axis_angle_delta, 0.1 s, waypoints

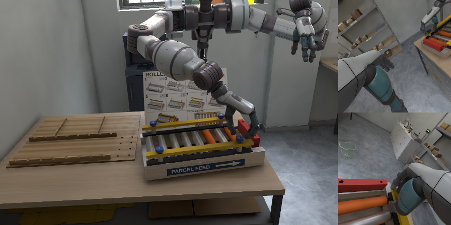R 888 9 991, 0 5 -100, 47 88 4, 35, tips 22 31 153, 34 86 155, 9 86 154. L 524 378 1181, 0 0 -100, -100 0 0, 119, tips 21 14 152, 30 -130 154, 6 -130 154. Base. Camera 1812 -272 1512, -91 1 -42, 4 100 -5

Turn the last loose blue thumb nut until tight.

right position: 1.0 -2.6 -0.2; rotation: 0.46 0.88 -0.09 0.7; thumb: 0.0 0.1 0.0; index: 0.0 -0.1 0.0; middle: 0.0 0.1 0.0
left position: 0.0 0.0 -0.1; rotation: 0.63 0.78 0.05 0.1; thumb: 0.0 0.0 0.0; index: 0.0 0.0 0.0; middle: 0.0 0.0 0.0
base: 0.0 0.0 0.1
